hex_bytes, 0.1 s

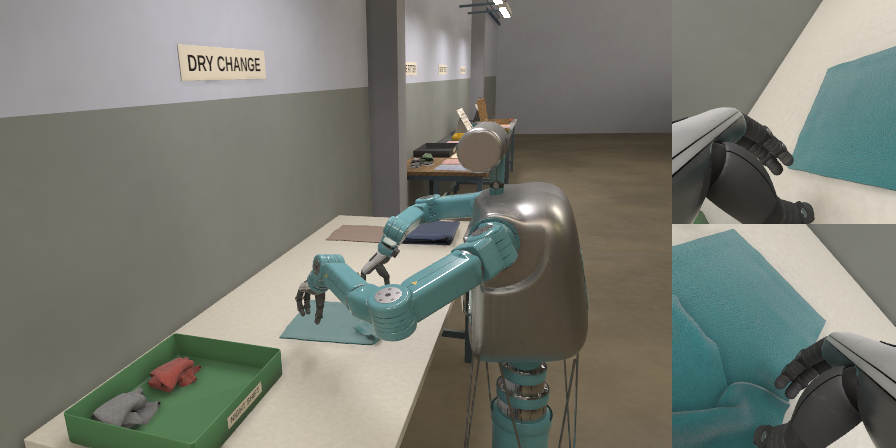R 106 671 1593, 19 98 -6, -94 20 28, 42, tips 15 18 124, 21 75 125, 4 75 125. L -98 631 1357, -6 99 10, 57 12 -82, 42, tips 15 -18 124, 21 -75 126, 4 -75 126. Base. Camera 1539, -1 26 96, 100 5 0

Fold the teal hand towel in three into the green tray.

80182179E7E17F98019058008008008008008008008008007FB7A981D7F17F579B90A800800800800800800800800800800800800
